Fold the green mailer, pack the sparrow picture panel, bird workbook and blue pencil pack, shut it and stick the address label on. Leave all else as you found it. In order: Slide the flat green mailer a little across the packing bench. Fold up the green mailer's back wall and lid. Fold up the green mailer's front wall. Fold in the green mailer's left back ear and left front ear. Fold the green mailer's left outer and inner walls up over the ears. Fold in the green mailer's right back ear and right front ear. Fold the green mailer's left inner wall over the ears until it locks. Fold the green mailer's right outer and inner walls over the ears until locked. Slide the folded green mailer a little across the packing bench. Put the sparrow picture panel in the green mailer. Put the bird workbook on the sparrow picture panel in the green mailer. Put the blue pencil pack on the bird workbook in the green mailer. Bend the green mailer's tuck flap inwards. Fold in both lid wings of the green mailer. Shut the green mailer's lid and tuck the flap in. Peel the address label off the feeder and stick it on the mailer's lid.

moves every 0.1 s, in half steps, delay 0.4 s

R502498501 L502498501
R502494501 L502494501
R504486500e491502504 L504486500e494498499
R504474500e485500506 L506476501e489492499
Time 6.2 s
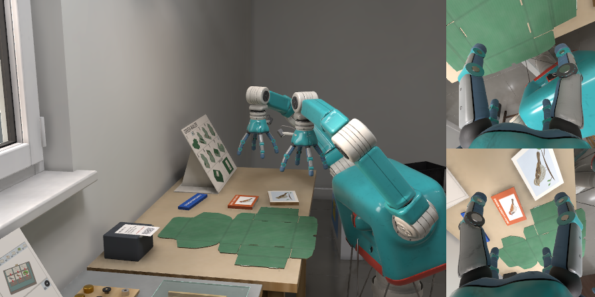C513 R531618764500600500516500401126t500427623i572500623m500572623r428500623e576589814 L565614689499600500483500599126t500573623i573500623m500427623r427500623e589579623

R504466500499500502500e489488503 L504468500499500502500e493484501
R504458500e491480500 L503460499e496478502
R503450499e490476497 L503450499e497472505
R502448501e491470495 L502448501e499468506
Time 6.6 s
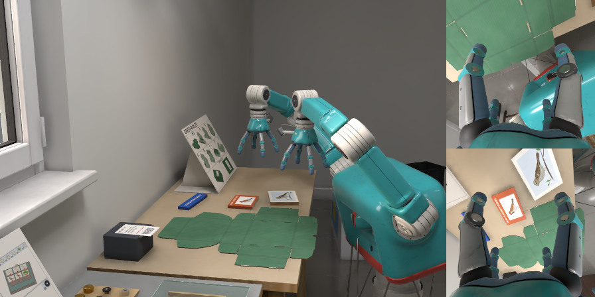C513 R531616764500600500516500401126t500427623i572500623m500572623r428500623e575590814 L565612689500600500483500599126t500573623i573500623m500427623r427500623e588579623

R502452501e495468497 L502452501e500466504
R502452501e498466496 L503452502e502464504
R502454501e498466496 L503456499e503466502
R503456499e498466496 L501458498e503466502
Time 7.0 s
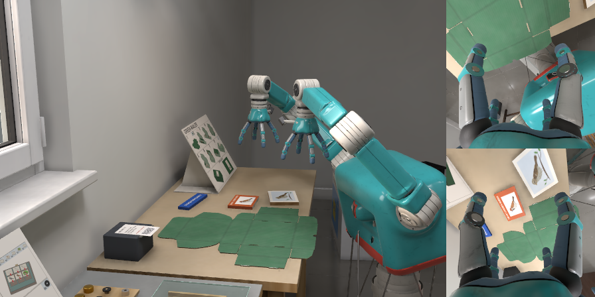C513 R531606764500600499516499401126t500427623i572500623m500572623r428500623e573585814 L566603689499600499483500599126t500573623i573500623m500427623r427500623e588574623

R501460498e499466497 L502458501e503466502
R502458501e499466497 L502458501e502466504
R502458501e499468497 L502460501e503466502
R501460498e499466497 L502460501e503466502
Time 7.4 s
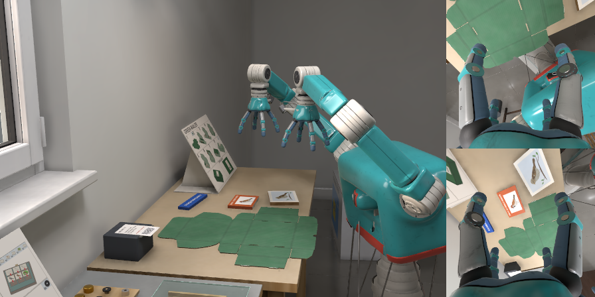C513 R531596764500600499516499401126t500427623i572500623m500572623r428500623e572578813 L566593689499600499483500599126t500573623i573500623m500427623r427500623e588566624

R503458499e501464498 L502458501e502466501
R502456501e504460498 L501454498e502464501
R502456501e504458498 L501454498e503464502
R500458500e504462498 L502460501e502464501
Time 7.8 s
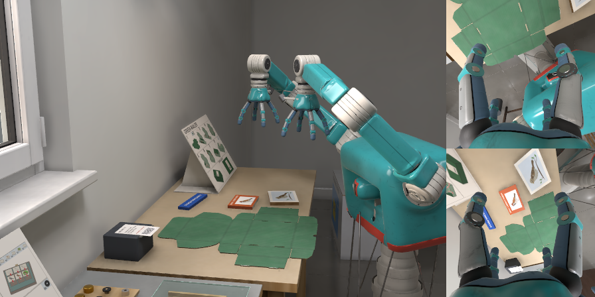C513 R531588764500600499516500401126t500427623i572500623m500572623r428500623e572570812 L566584689499600499483500599126t500573623i573500623m500427623r427500623e589558625

R500456500e504458498 L502458501e502464504
R502456501e504458498 L502456501e502464504
R503458499e504460498 L502458501e501466503
R503458499e502462497 L500458500e501466503
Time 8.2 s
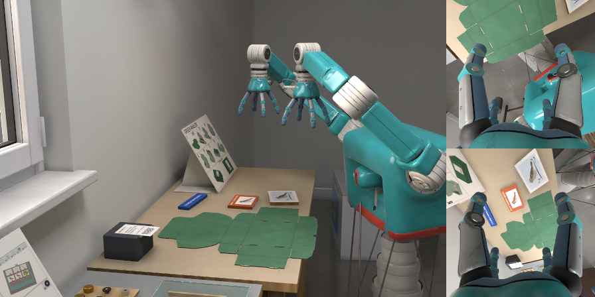C513 R531579764500600500516500401126t500427623i572500623m500572623r428500623e572561812 L566575689499600499483500599126t500573623i573500623m500427623r427500623e589550626

R500460500e502462497 L500458500e502466501
R500462500e501464498 L503462499e500468500
R500460500e501462498 L502462501e499468502
R500460500e501462498 L500462500e499468502
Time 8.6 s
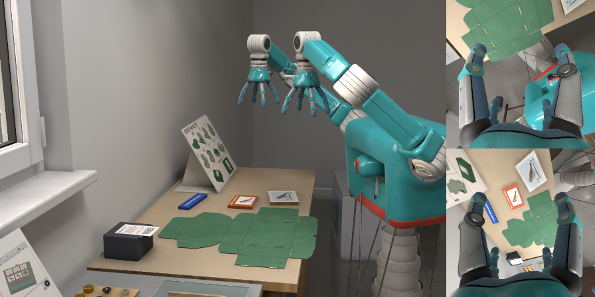C513 R531570764500600499516500401126t500427623i572500623m500572623r428500623e573552811 L566566689499600499483500599126t500573623i573500623m500427623r427500623e590542627

R502466501e502464501 L500466500e497470498
R502476501e502468504 L500474500e495476497
R500486500e502480501 L502484501e494488499
L502494501501500498500
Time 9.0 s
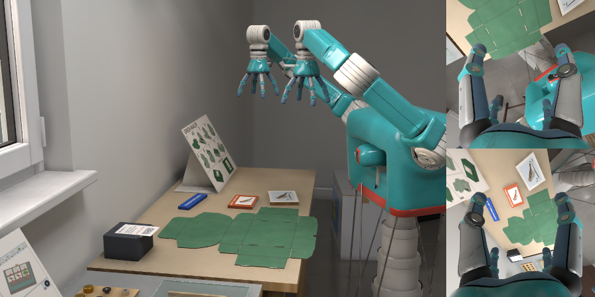C513 R531561763500600499516500401126t500427623i572500623m500572623r428500623e573544810 L565558689499600499483500599126t500573623i573500623m500427623r427500623e590535627

R502496501501500498500
L501496498500500500500
hold
hold
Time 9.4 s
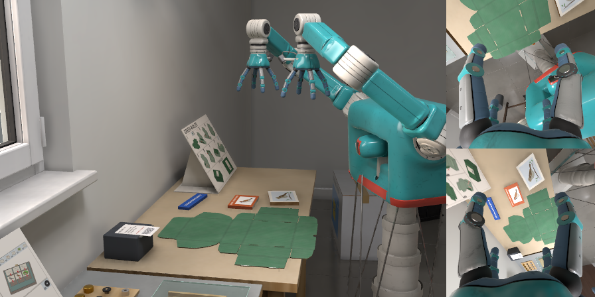C513 R530558764500600500516500401126t500427623i572500623m500572623r428500623e574537811 L565554689499600500483500599126t500573623i573500623m500427623r427500623e589530627

hold
L502496504
L505498507505500498500
R503496499 L508502514510500494500
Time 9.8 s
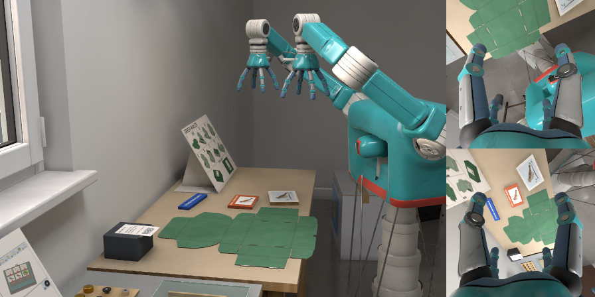C513 R531558764501600500516500401126t500427623i572500623m500572623r428500623e574537811 L565554689500600500483500599126t500573623i573500623m500427623r427500623e589530627

L508504518516500493500
L510504527518500492500e496508491
L513504533525500489500e497506489
L518502538528500486500e494512485
L519500539532498484500e490518485
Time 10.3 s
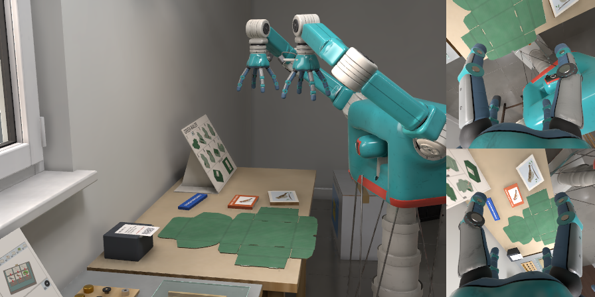C513 R531558763501600500516500401126t500427623i572500623m500572623r428500623e574537811 L566555691502600505483495598126t500573623i573500623m500427623r427500623e588531626

L523494545537496480500e491518483
L525488549540494474500e489522482
L527480550544492472500e489526480
L525470549546488468500e488530477
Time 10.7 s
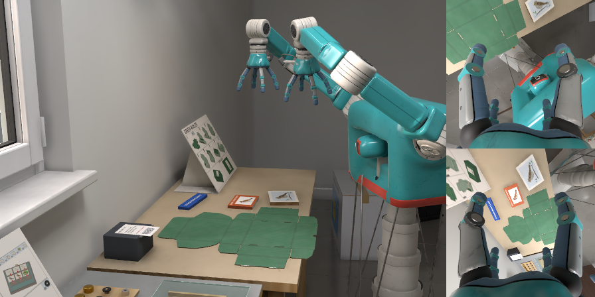C513 R531557763500600500516500401126t500427623i572500623m500572623r428500623e574537811 L569556699512596524482478596126t500573623i573500623m500427623r427500623e587533624

L522460547549486463500e489530475
L515450543550484460500e490532473
L509440537549480454500e491530474
L498430529549476450500e492532473
